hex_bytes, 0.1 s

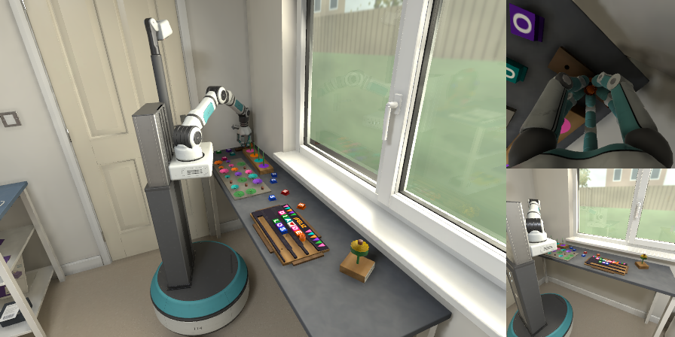R -103 736 2017, -4 99 9, 99 3 11, 19, tips 0 -18 148, 16 -5 148, 10 14 148, -10 14 148, -17 -6 147. Base. Camera 776, -2 42 91, 100 6 0

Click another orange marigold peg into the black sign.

8078017D1800800800FD38008287E17C980E7CE7DE7D17CE8217D17CE8368147CD800800800
